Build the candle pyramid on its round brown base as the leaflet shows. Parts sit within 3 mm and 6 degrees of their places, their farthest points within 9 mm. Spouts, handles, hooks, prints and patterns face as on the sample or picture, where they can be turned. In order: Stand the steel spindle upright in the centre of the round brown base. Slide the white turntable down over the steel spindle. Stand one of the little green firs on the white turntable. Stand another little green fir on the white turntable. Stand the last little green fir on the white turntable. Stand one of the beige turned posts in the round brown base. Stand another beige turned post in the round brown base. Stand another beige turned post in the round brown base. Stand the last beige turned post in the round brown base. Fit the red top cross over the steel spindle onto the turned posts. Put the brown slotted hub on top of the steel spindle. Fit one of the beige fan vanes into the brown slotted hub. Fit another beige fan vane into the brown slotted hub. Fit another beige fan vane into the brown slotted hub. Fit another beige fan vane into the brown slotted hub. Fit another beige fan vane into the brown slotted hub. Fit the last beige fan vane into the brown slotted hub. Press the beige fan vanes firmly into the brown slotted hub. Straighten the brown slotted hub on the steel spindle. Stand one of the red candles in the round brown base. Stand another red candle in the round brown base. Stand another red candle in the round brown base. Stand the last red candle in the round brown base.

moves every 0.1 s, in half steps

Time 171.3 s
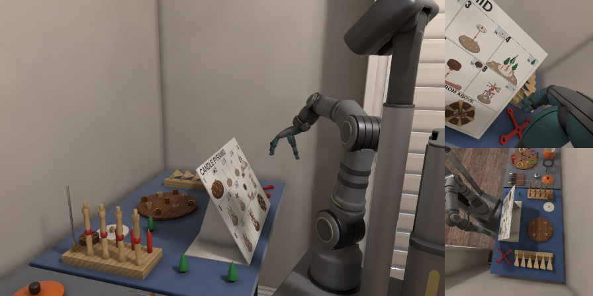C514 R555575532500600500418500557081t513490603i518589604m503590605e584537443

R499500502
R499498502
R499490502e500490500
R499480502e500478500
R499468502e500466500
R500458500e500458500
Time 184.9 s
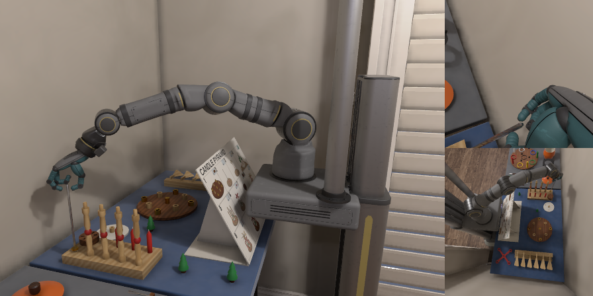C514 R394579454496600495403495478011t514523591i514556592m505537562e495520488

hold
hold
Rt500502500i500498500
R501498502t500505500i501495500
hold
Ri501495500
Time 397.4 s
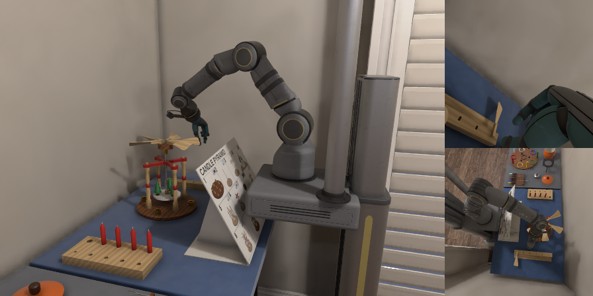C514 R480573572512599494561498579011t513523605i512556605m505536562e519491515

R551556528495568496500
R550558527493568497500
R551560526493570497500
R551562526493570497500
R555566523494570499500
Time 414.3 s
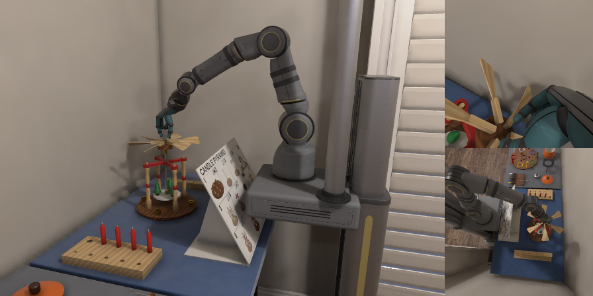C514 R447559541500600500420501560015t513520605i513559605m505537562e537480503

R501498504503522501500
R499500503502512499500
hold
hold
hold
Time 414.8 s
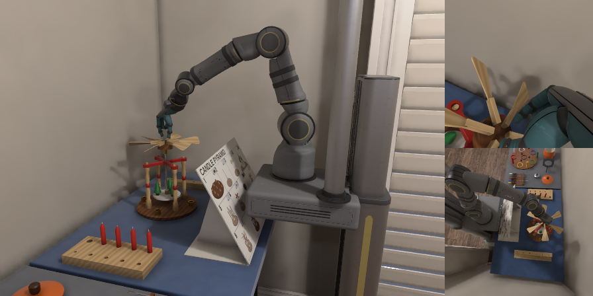C514 R447559541501600500425500566015t513520605i513559605m505537562e536480502

R499508498498502501500
R498518497498504501500
R498526497
R498526497498500501500
R499524498500498500500
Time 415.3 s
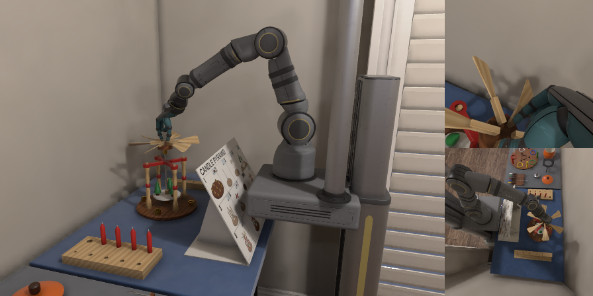C514 R446561540499600500426499567015t513520604i513559605m505537562e535481502

R502530499499496498500
hold
R501528502t499500500
R501512502
R501494502
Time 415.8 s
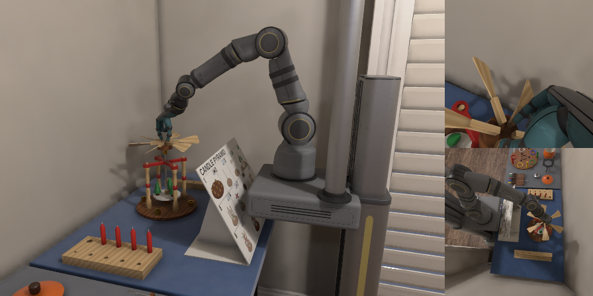C514 R446561540499600499425500566015t513520604i513559605m505537562e535481502

R499486503501504497500i500499501
R499482503500510500500
R501486502500524500500
R502494503500538500500
R499498503500552500500i500500499
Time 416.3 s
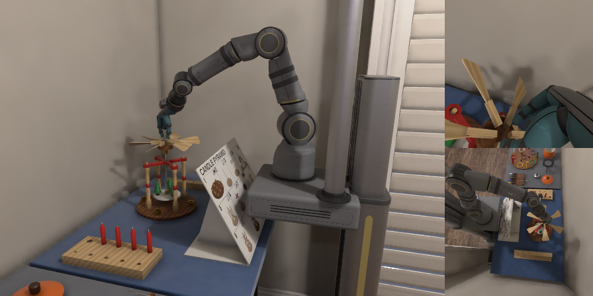C514 R446559540500600499437500578015t512520604i513558606m505537562e535481501

R499500503500560500500
R499498503500566500500
R499500503502568499500
R499500503502568499500
R499500503500566500500
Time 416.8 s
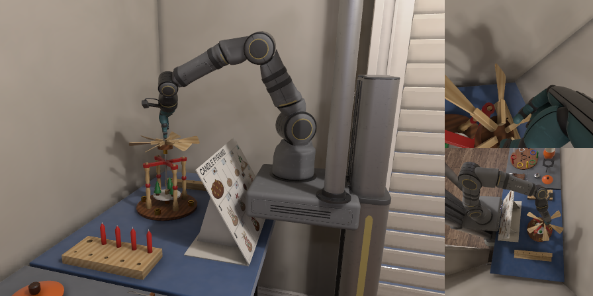C514 R446559540500600500484500599015t512520604i513558605m505537562e526484498

R499500503500562500500
R499500503500554500500
R498500501499540498500
R501500502499526498500
R501500502500514500500
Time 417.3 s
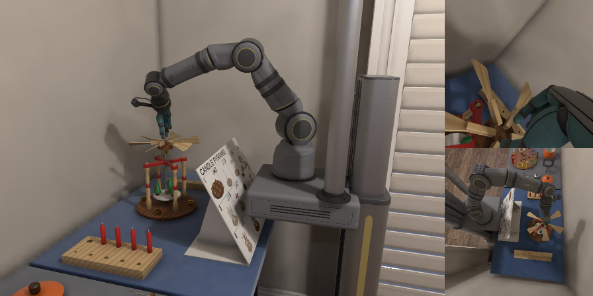C514 R446559540500600499518501598015t512520604i513558605m505537562e518489496

hold
hold
hold
R499510503
R499520503499500498500
R501526502
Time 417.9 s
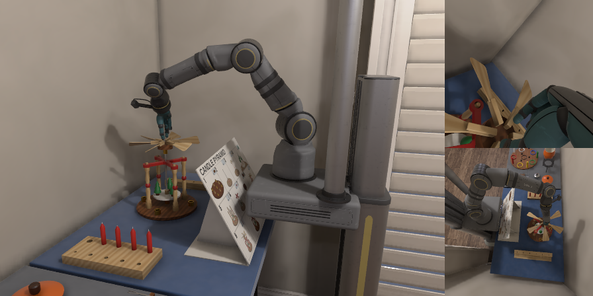C514 R446560541500600500520500598015t512520604i513558605m505537562e517490496

R500524500
R501524497
R499530496
Ri500500501
R499528498
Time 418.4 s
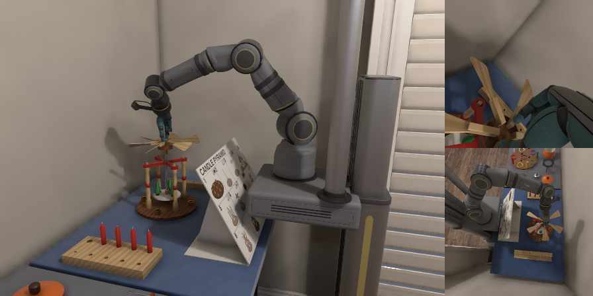C514 R446561540499600500520500598016t512520604i513559605m505537562e516490496

R500514500t501501501
R500500500
R500490500
R500484500
R500484500500498500500
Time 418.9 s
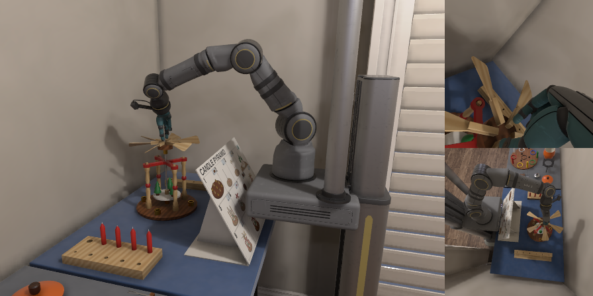C514 R446560540500600499520500598015t513520605i513559606m505537562e517490496

R501490502
hold
hold
hold
hold
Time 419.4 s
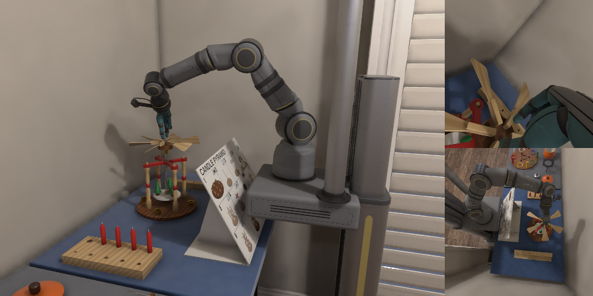C514 R446559540500600500519500598015t513521605i513559606m505537562e517490496

hold
hold
hold
R499480503500496500500i500499500
R502462506501490502500t500494500i500505500
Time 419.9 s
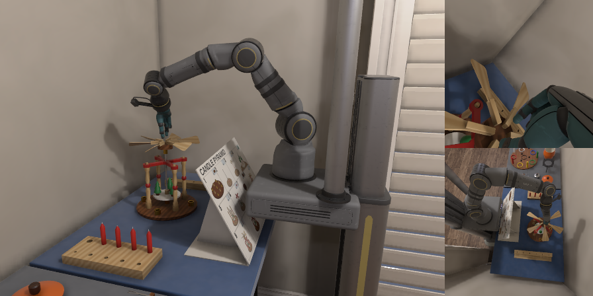C514 R446557540500600500518500598015t513520605i513559606m505537562e518490496

R506452523502476503500t500489500i500510500
R509460538506464506500t500484499i500515499
R506490542503456505500t500483499i500517499
R500522529501452502500
R496544501498454497500
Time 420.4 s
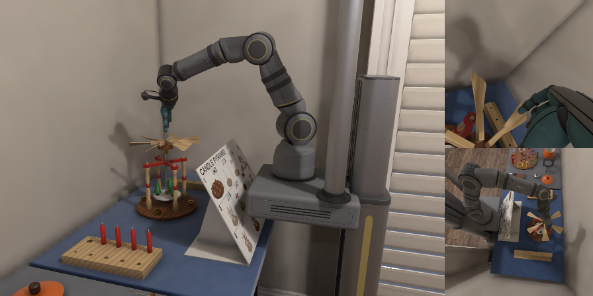C514 R447554546497600501487499599044t513501604i513579605m505537562e526484498

R493546476498458494500i500502500
R495534467499470496500
R497520471501480497500
R498510482
hold
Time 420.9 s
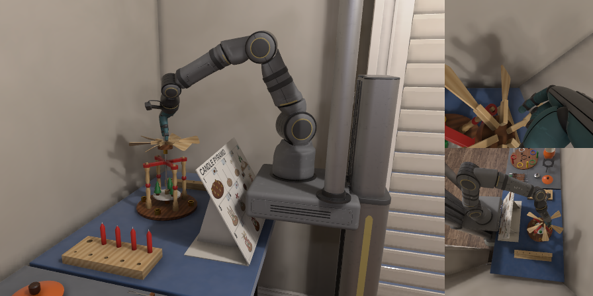C514 R446560541500600501469499595047t513499604i513580605m505537562e527484498

hold
hold
R501518502497500499500
R501534502
R501542502
R501536502
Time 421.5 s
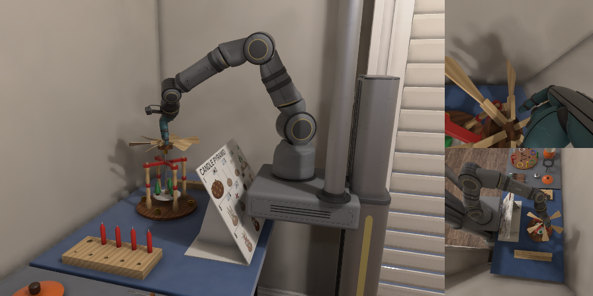C514 R446565541500600500469500595047t513499604i513580605m505537562e526485498

R501522502
R501510502
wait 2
Rt500505500i500496500
Rt500507500i500494500
Ri500494500
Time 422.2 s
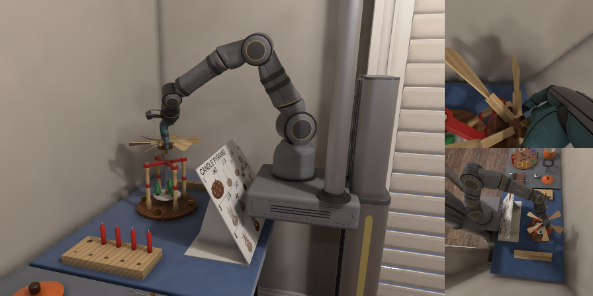C514 R447568541500600500469500595042t513502604i513576605m505537562e525485498

Rt500506500i500494500
Rt500505500i500494500
Ri500494500
Rt500502500i500496500
Rt500505500i500494500m500500498
Rm500500497
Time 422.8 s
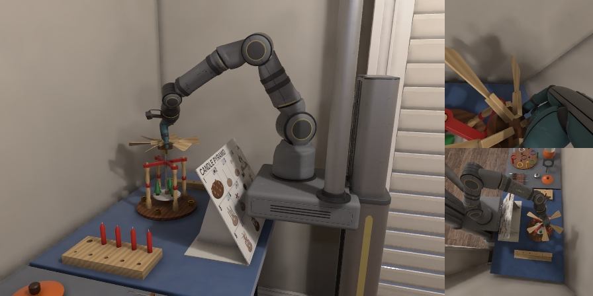C514 R447568541500600500469500595035t513506604i512571605m505537562e525485498

Rt500507500i501493500
Rm500500497
hold
hold
R499500496502500503500i500494500m500500498
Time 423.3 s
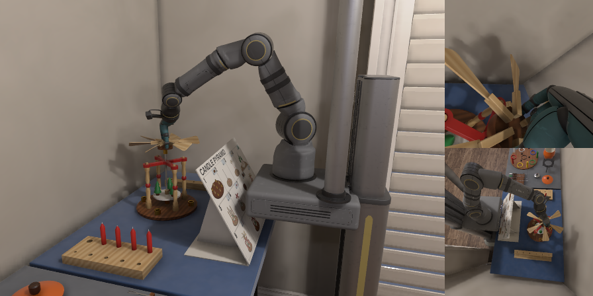C514 R447568541500600500469500595035t513506604i513571605m505537558e525485498

R499500491505500504500
R499500491507498503500
R500500493
R501500497503500501500
R503500501
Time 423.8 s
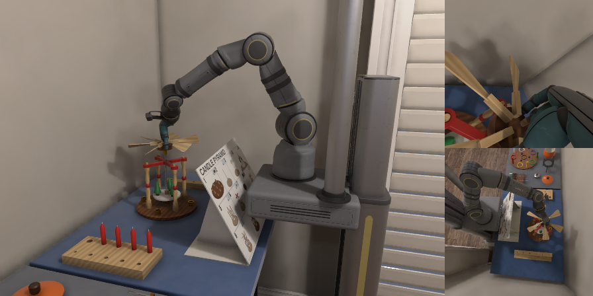C514 R446568539499600503468497595035t513507604i513571605m505537556e525485496

R502500503
R502500503
hold
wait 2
Rt501505500i500495500
Rt501504500
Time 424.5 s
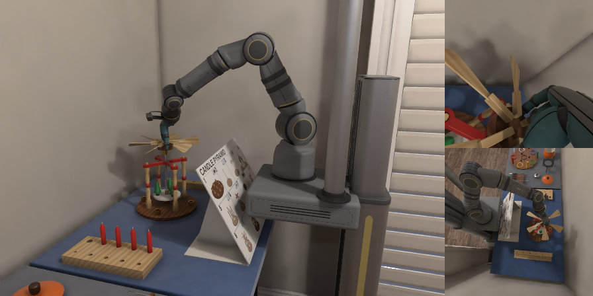C514 R447568539498600503469496595035t513507604i512571605m505537556e525485496

Rt501503500i500496500m500500501
Ri500497500m500500502
Rt500503500
Rm500500502
Rt500502500
Ri501498500
Rt500501500i500499500
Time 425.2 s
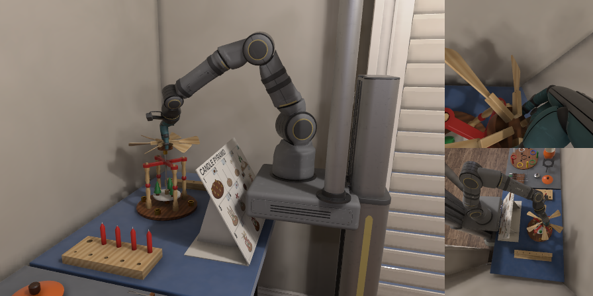C514 R447568539498600503469496595035t513506604i512571605m505537559e525485496

Rt500499500i500501500m500500499
Ri500501500
Rt500498500i500502500
Rt500497500i500503500
Rt500495500i500505500m500500501
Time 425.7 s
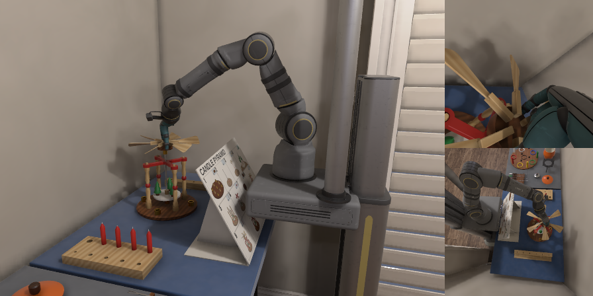C514 R447568539498600503469496595040t513504604i512574605m505537558e525485496

Rm500500502
Rm500500503
Rt500499500m500500503
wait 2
Rt499506500i500495500m500500501
hold
Ri501495500
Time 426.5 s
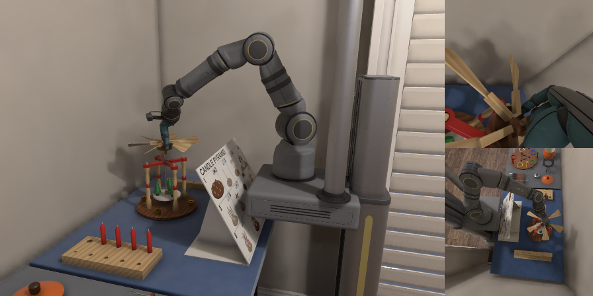C514 R447568539498600503469496595038t512505604i512573605m505536562e525485496

Rt500504500i500495500
Rt500504500i500495500
Rt501504500i500498500
Rt501503500i501497500m500500499
Rm500500498
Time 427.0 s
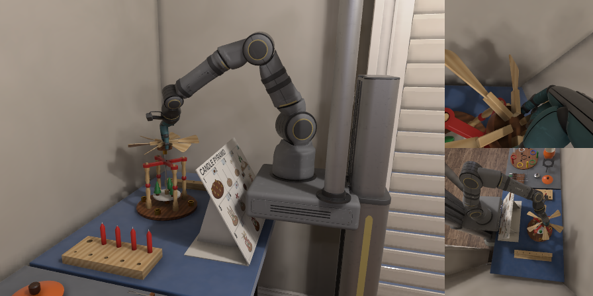C514 R447568539498600503469496595035t513507604i513571605m505537562e525485496

Ri500495500m500500497
Rt500503500
hold
hold
R502500503498498504500
R505500504497496509500
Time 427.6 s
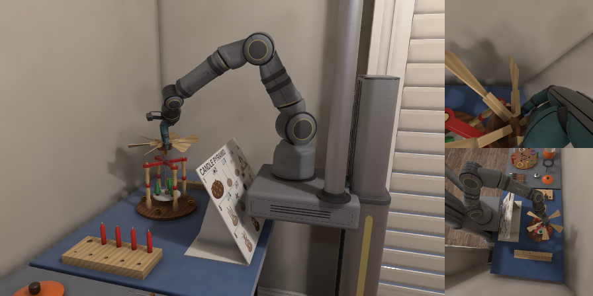C514 R447568539498600503469496595035t513507604i512571605m505537559e526485496

R505500504497496509500
hold
R501500502498500501500
Rt499504500i501496500m500500499
hold
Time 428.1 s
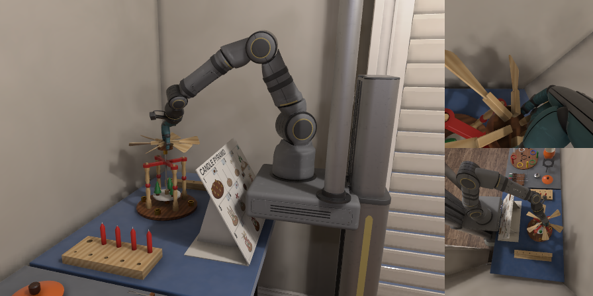C514 R447568539494600501467497594035t513507604i513571605m505537559e528484497

hold
Rt499503500i500497500
Rt500502500
Ri500498500m500500501
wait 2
Rt500501500i500499500
Rt499500500i500499500m500500499
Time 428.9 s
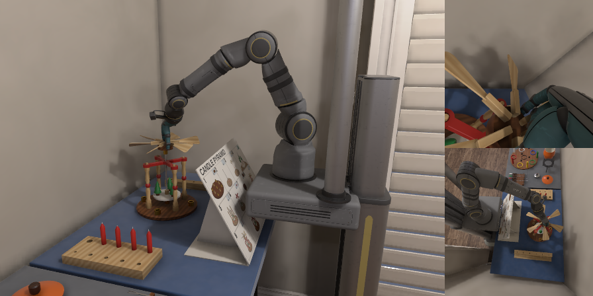C514 R447568539494600501467497594035t512506604i513571605m505537559e528484497

Rt500499500i500501500
Rt500498500i500502500
Rt500497500i500503500
Rt500497500i500503500
Rt501496500i500505500m500500502
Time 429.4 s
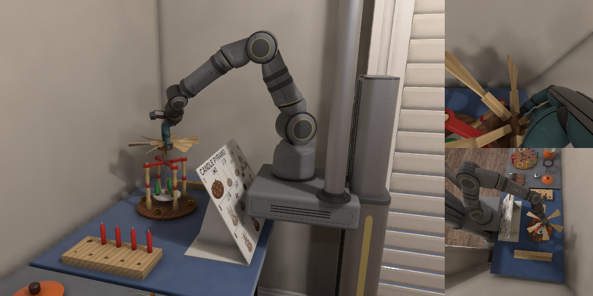C514 R447568539494600501467497594040t511503604i513574605m505536558e528484497

Rm500500503
Ri500503500m500500503
Rm500500502
hold
Rm500500501
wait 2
Rt500506500i500495500
hold
Ri500495500
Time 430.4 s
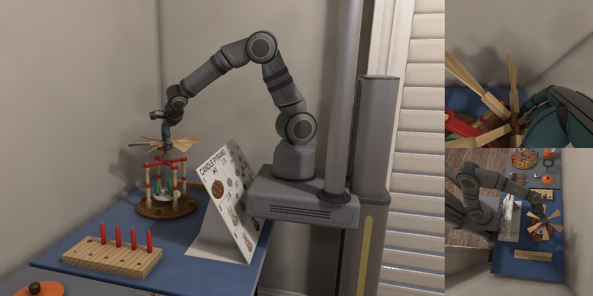C514 R447568539494600501467497594039t513504604i513574605m505536562e528484497

Rt500504500i500495500
Rt500504500i500495500
Rt500504500i500495500
Rt500502500i500497500
Rm500500498
Rt500503500i500496500
Rm500500497
Rt500504500
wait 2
R501500502501502502500
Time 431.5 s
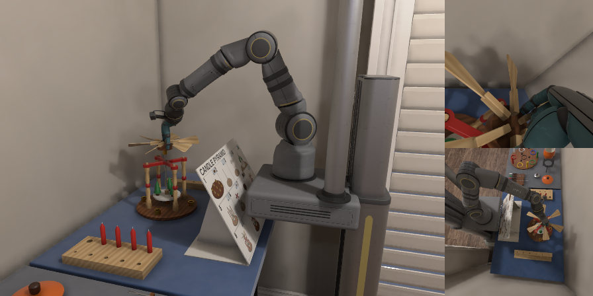C514 R447568539494600501467497594034t512507604i512570605m505536559e528484497

hold
R501500502
hold
hold
Rt501503500m500500499
Ri501497500
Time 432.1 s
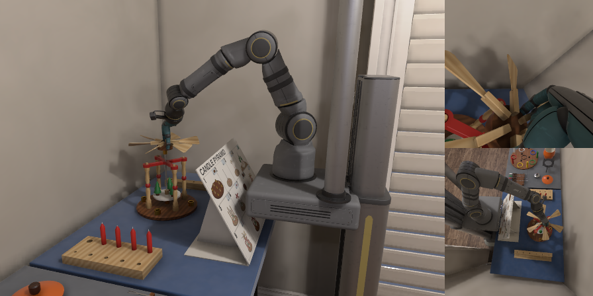C514 R448568540493600502468496595034t513507604i512570605m505536559e528484497

Rt500502500
Ri500498500m500500501
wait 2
Rt500501500i500499500
Rt501500500i501500500m500500499
Rt500499500i500501500
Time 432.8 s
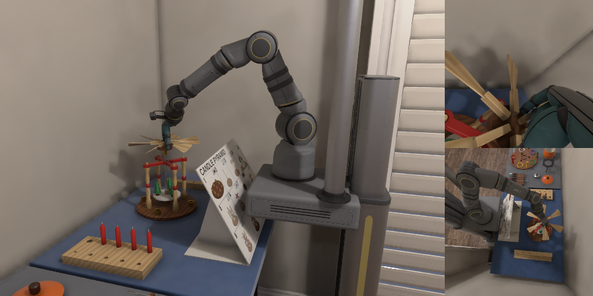C514 R448568540493600502468496595035t513506604i513571605m505536559e528484497

Rt500498500i500502500
Rt500497500i500502500
Rt500497500i500503500
Rt500495500i500506500m500500502
Rm500500503
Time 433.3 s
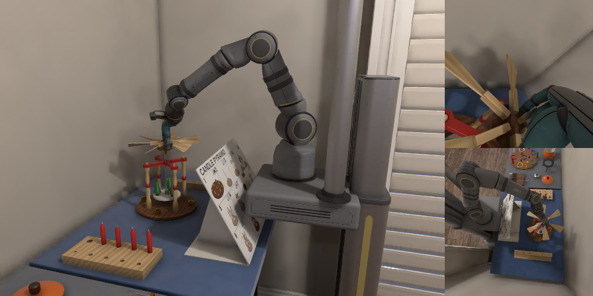C514 R448568540493600502468496595042t513502604i513576605m505536559e528484497

Rt500498500m500500503
Rm500500502
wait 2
R501480502
R501464502
R501456502
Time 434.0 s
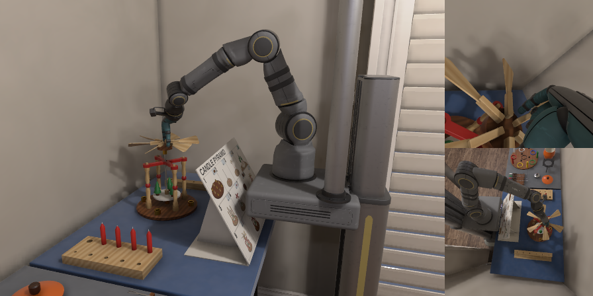C514 R448564540493600502468496595044t513501604i513578605m505536562e529483497

R501464502
R499478503
hold
hold
hold
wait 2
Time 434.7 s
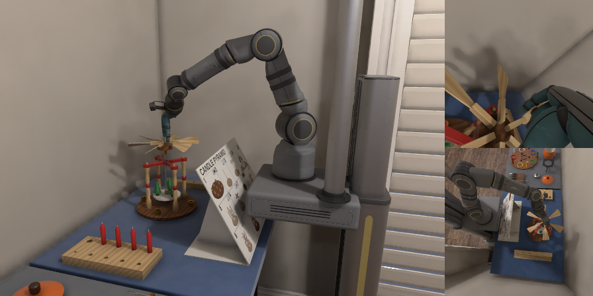C514 R448560540493600502468496595044t513501604i513578605m505536562e531482498

R496482483501496497500t500506500i500494500
R490466463501492494500t500512500i500489500
R480464424503482491500t500512500i500488500
R474476390504472485500t500511500i500488500
R470494363508462480500t500509500i500490500
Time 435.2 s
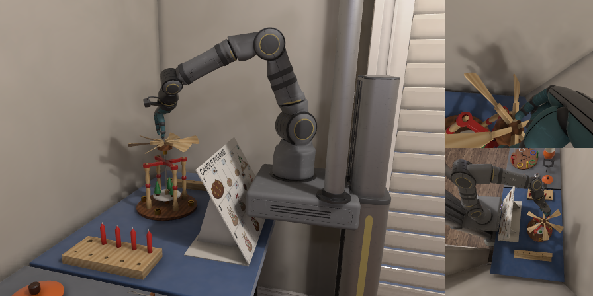C514 R444555525500600504456496590024t513514604i513564605m505536562e532482496

R471510353511456478500t500507500i500495500
R475528353515452475500t500498500
R481542354518450476500t500498500i500497500
R487556356520446477500t500502500i500498500
R496564358523446477500t500502500
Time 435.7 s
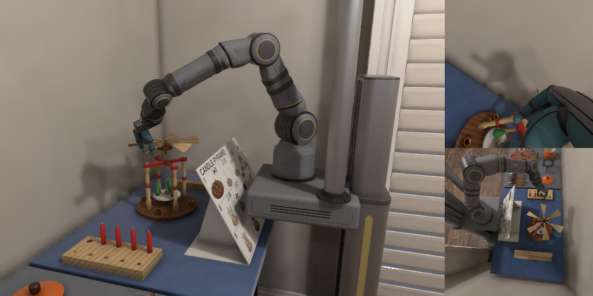C514 R440563491514597521424497565018t512517604i513559605m505536562e526486487

R505574364524446479500
R510580368525446480500t500501500i500498500
R515588372526446485500
R519592378527448486500
R524598382527452489500t500502500i500501500
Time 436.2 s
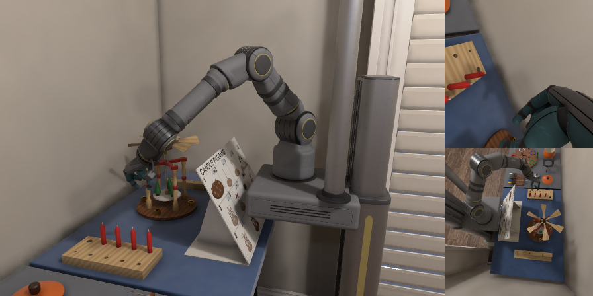C514 R443582462513587547404499528016t513518604i513557606m505536562e519496472

R525602391523458492500
R525604406519464497500
R523598427515472497500
R516578460512480499500
R510554486506488498500
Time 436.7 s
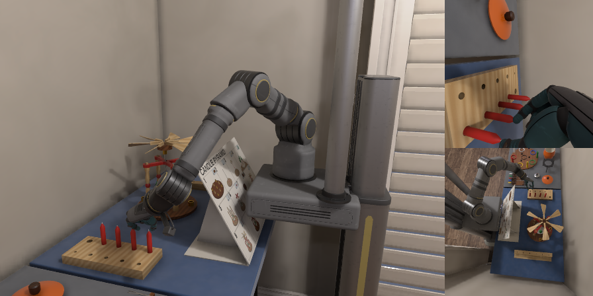C514 R447603445503579561400500505015t513520604i513559606m505536562e516511458

R504528502
R501512504500498500500
hold
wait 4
R499498503
R501498504
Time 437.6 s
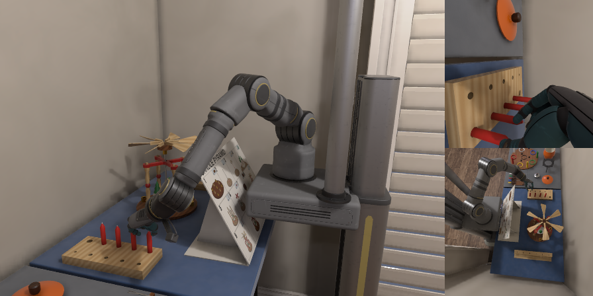C514 R448606445502579562400500503015t513520604i513559606m505536562e516513456

hold
hold
hold
R502516513
R504532527e491508504
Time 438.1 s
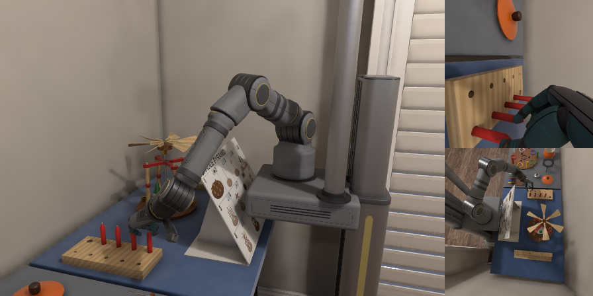C514 R448607447502579561400500503015t513520604i513559606m505536562e516513456

R504540531
R502534528
R502520518
R500508510
hold
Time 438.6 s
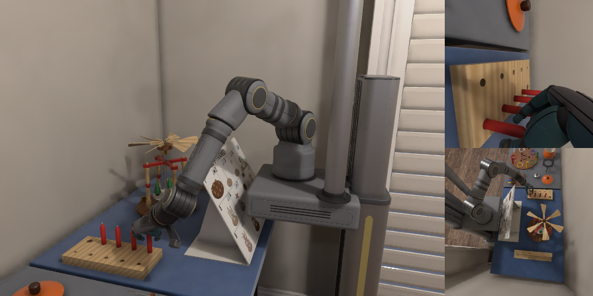C514 R448613451502579562400500503015t513520604i513559606m505536562e514515457

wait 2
Rt500503500i500497500
Rt500505500i500494500
hold
Rt500504500i500494500
Rt500504500i500494500
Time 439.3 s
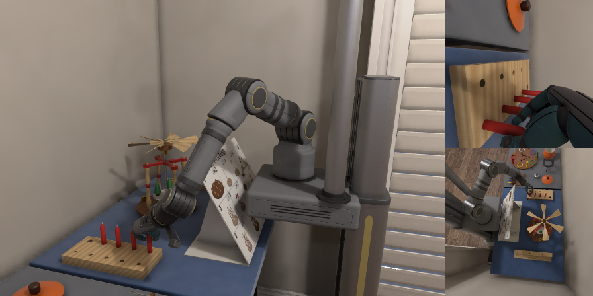C514 R448613451502579562400500503008t513524604i513553606m505536562e514515457

Rt500504500i501494500
Rt500504500i501493500
Rt500503499i501496498
R501500502t500507498i501492497m500500499
Rt501510497i502490496m500500497
